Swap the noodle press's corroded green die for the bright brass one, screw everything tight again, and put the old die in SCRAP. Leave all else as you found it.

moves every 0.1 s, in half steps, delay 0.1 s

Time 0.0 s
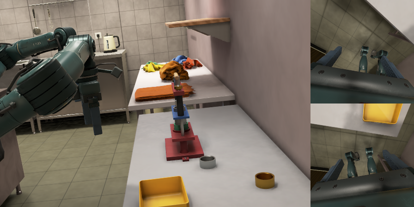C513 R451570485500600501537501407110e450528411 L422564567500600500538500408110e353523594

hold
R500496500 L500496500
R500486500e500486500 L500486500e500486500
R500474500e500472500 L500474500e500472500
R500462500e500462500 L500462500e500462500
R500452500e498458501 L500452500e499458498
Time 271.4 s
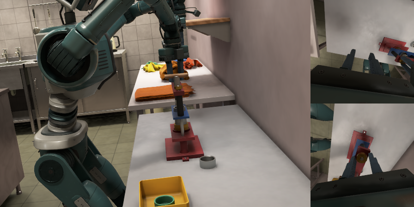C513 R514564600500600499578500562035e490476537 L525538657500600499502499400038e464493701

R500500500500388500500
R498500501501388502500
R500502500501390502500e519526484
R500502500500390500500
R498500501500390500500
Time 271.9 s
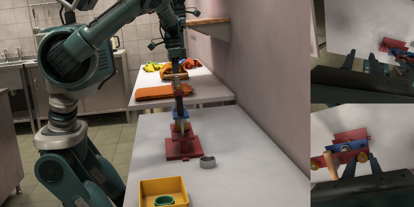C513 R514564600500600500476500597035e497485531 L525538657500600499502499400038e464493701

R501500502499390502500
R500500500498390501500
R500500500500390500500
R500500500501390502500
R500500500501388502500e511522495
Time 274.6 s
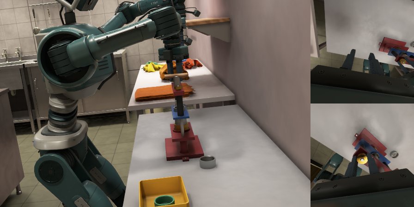C513 R513564600500600500579500439027e506507526 L525538657500600499502499400038e464493701

R502500499500592500500
R502500499499610498500
R502500499499612498500
R502500499499612498500
R502500499499612498500e494478500
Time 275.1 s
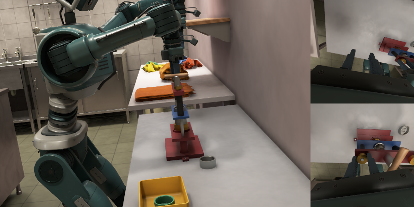C513 R513564600500600500506500400027e506504526 L525538657500600499502499400038e464493701

R502500499499610498500
R502500499499610498500
R502500499499612498500
R504500499499612496500e491474505
R504500499499610496500
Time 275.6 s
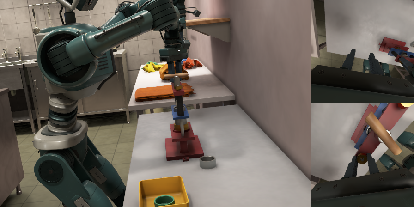C513 R513564600499600500417499444027e504499527 L525538657500600500502499400038e464493701

R504500499499610496500
R504500499499612496500e488470508
R504500499499612496500
R504500499499610496500
R504500499499610496500
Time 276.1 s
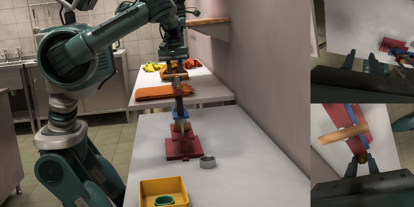C513 R513564600499600500410499543027e501492528 L525538657500600499502499400038e464493701

R504500499497610497500e481464516
R504500499497612497500
R506500498497612497500
R506500498497610497500
R505500496497610497500
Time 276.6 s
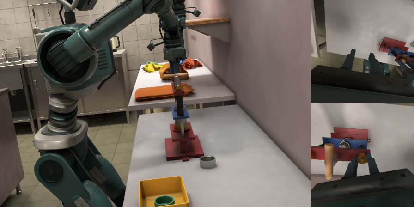C513 R513564600499600501491499600027e497484531 L525538657500600499502499400038e464493701

R505500496497612497500
R505500496495612497500e470464527
R505500496498610499500
R505500496498610499500
R505500496498612499500
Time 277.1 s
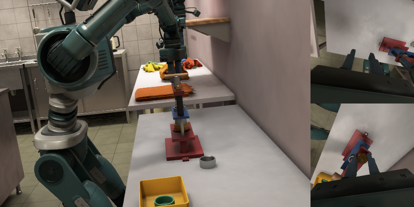C513 R513564600500600501581499559027e490476537 L525538658500600499502499400038e464493701

R505500496498612499500
R505500496498604499500
R505500496498566499500
hold
hold
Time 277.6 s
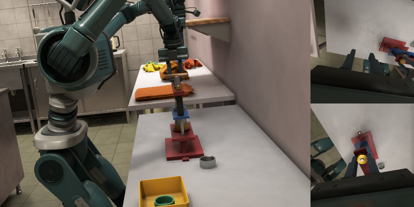C513 R513564601500600500598500482027e484471542 L525538658500600499502499400038e464493701

hold
R505500496499500498510
R505500495499500498509
hold
R500500500498498501500
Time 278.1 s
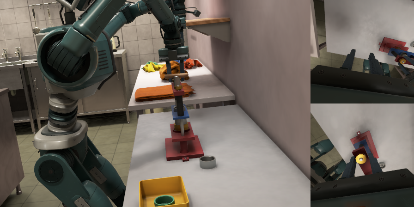C513 R514564600501600500598500482036e484471542 L525538657500600500502500400038e464493701

R498500501498474501500
R498500501500430500500
R500500500501400502500
R500500500499392502500
R500500500498390501500
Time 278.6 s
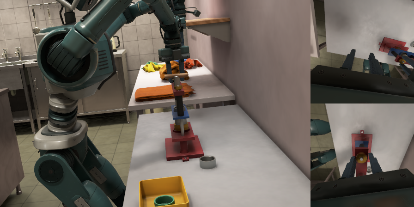C513 R514564600500600500589500545036e490476537 L525538657500600499502499400038e464493701

R500500500500390500500
R500502500501390502500
R500502500501390502500
R501500502500390500500
R499500502500390500500
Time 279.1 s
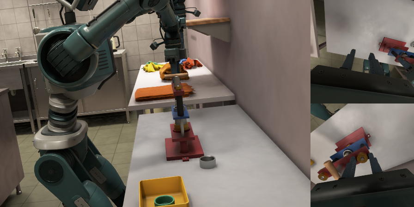C513 R514564600500600500507500600036e497484532 L525538657500600499502499400038e464493701

R500500500500388500500e516524489
R500500500499388502500
R500500500499390502500
R500500500500390500500
R500500500500390500500
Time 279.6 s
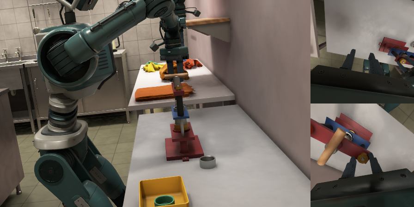C513 R514564600500600500418501557036e501492528 L525538657500600499502499400038e464493701

R498500501501390502500
R500500500501390502500e509522493
R500500500500390500500
R500500500500388500500
R500500500499388502500
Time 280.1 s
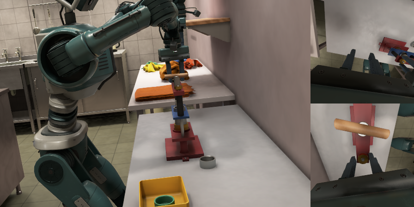C513 R514564600501600500409501458036e504498526 L525538657500600499502499400038e464493701

R500500500499390502500
R500500500500390500500e506516498
R500500500500390500500
R498500501498390501500
R500502500498388501500
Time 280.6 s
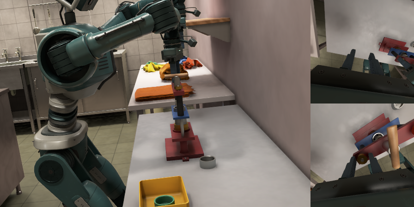C513 R514564600501600500489500401036e505504526 L525538657500600500502499400038e464493701

R501502502501388502500
R500500500501390502500
R500500500498390501500e502510499
R500500500498414501500
R500500500500458500500
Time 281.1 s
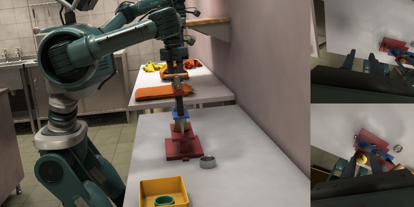C513 R514564600500600499576499435036e506508526 L525538657500600499502499400038e464494701

hold
hold
R500500500500500500464
hold
R500500500
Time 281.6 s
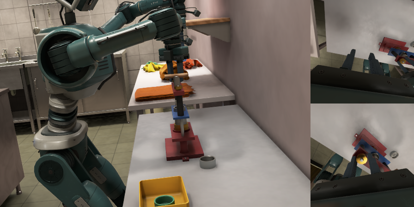C513 R513564600500600500579500439027e507508525 L525538658500600499502499400038e464493701

hold
hold
hold
R501500498500540500500
R501500498500580500500
R501500498500596500500
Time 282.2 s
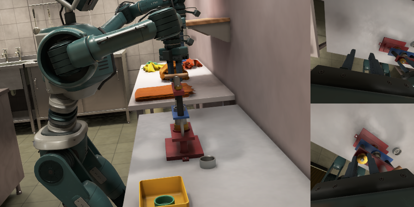C513 R513564600500600500559500419027e506507525 L525538657500600499502499400038e464493701

R502500499499598498500e495478504
R502500499499598498500
R501500498500598500500
R499500498500602500500
R502500499498604499500
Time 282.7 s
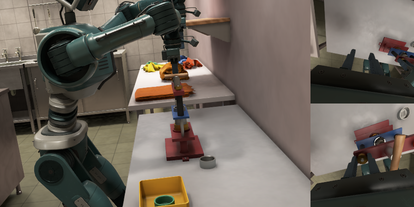C513 R514564600500600501475501403028e505503525 L525538657500600499502499400038e464493701

R500500500498602499500
R500500500499594498500
R502500499499560498500e495482504
R502500499500526500500
R501500502
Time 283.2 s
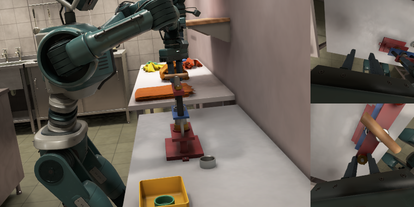C513 R514564600500600500424500435028e504500526 L525538657500600499502499400038e464493701

R501500502500506500500
hold
R501500502500500500500
R501500502500472500500
R501500502500438500500
R501500502501420502500
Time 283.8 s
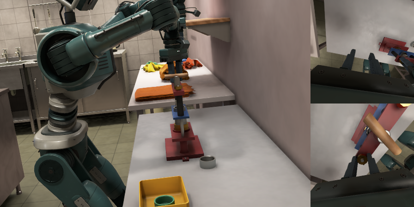C513 R514564600501600500439500421027e505501526 L525538657500600500502500400038e464493701

R501500502501430502500
R500500500500492500500
R500500500500560500500
R500500500500590500500e493480504
R501500502500596500500
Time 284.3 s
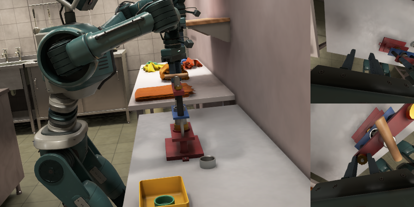C513 R514564600500600500431500427027e505501526 L525538657500600500502500400038e464493701

R501500502500596500500
R501500502500598500500
R502500501501600498500
R502500501499600498500e490474507
R502500501500600500500
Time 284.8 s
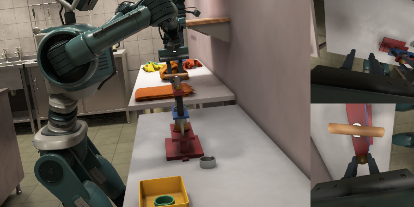C513 R513564600500600500400500507028e503496527 L525538657500600500502500400038e464493701

R504500501499594498500
R504500499501562498500
hold
hold
hold
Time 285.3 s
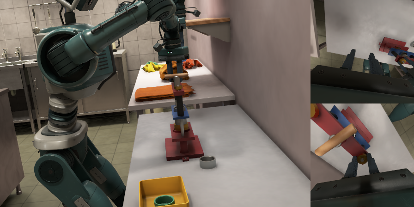C513 R513564600500600500413500549026e501493528 L525538657500600500502499400038e464493701

R504500499499546498500
R504500499499584498500
R504500499499566498500
R506500498499530498500
hold
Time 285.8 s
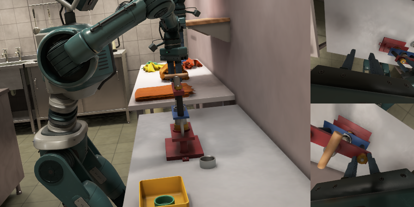C513 R513564600500600500438500579028e500491529 L525538657500600499502499400038e464493701

hold
R504500499499506498512
hold
hold
hold
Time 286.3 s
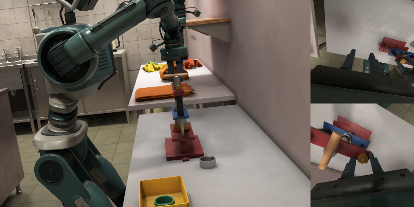C513 R514564600500600500440500580039e500490529 L525538657500600499502499400038e464493701

R499492498
R499476498
R500452494500484500500e490478493
R501428487500458500500
R500432463499430502500
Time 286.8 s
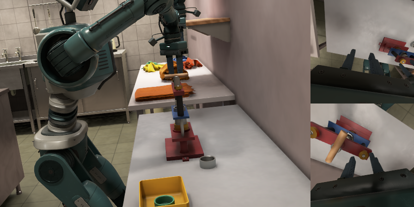C513 R514554599501600500429501571039e498486526 L525538657500600499502499400038e464493701

R500460425499410502500
R500488402501398502500
R500498396501392502500
R499512401498394501500e490532403
R500528404498398501500e485538409
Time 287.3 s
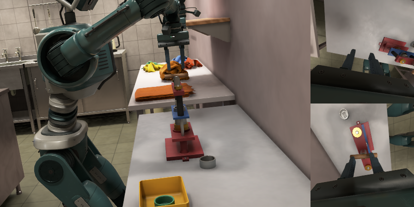C513 R514550574501600500401501486039e497492501 L525538657500600499502499400038e464493701

R500544425499418502500e490544428
R501556458499450502500e499538461
R500554485500476500500
R499542498
R500526500500498500460
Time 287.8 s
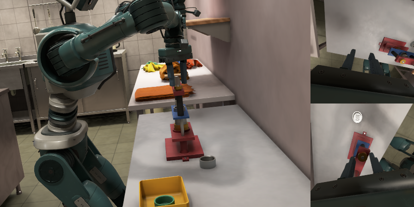C513 R514563564500600500416500446039e497501491 L525538657500600499502499400038e464493701

hold
hold
hold
hold
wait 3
R501500502500546500500
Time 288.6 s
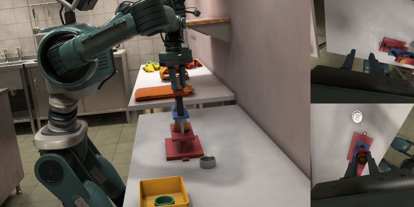C513 R514564564500600500416500446026e497502491 L525538657500600499502499400038e464493701

R501500502499590498500
R501500502499608498500e495480505
R502500499500606500500
R502500499500570500500
hold
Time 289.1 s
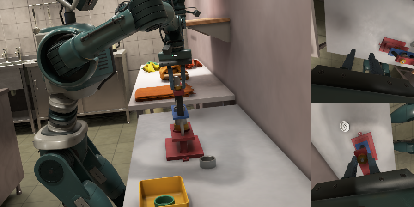C513 R513564564500600499402500519027e496499492 L525538657500600500502499400038e464493701

hold
hold
R502500501501546498500e494486502
R502500501501590498500
R504500499499608498500
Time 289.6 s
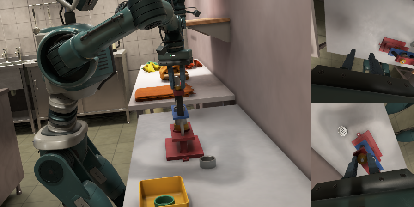C513 R513564564500600500413500550028e496496492 L525538657500600500502499400038e464493701

R504500499499614498500
R504500499499614498500e492474508
R504500499499606498500
R503500497499568496500
hold
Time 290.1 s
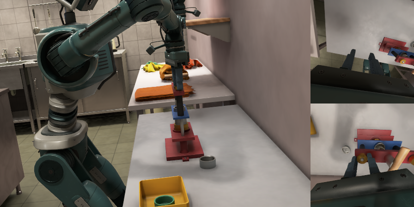C513 R514564564500600500482500598028e494492494 L525538657500600499502499400038e464493701

hold
hold
R501500498498550501500
R501500498498588501500
R501500498499568498500
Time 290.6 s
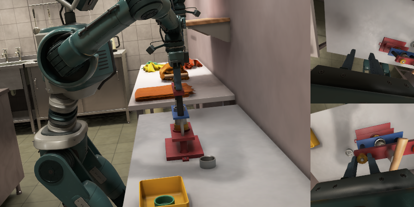C513 R514564564500600500515500599028e493490495 L525538657500600499502499400038e464493701

hold
hold
R501500498498502501500
hold
hold
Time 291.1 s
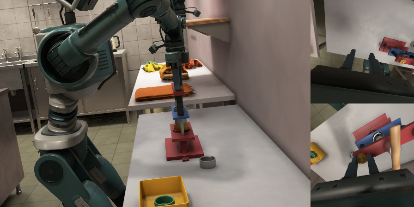C513 R514564564500600500526500596026e493489495 L525538657500600499502499400038e464493701

R499500498499544498500e494482508
R499500498499590498500
R499500498498610501500
R501500498498612501500
R501500498499614498500e484466519
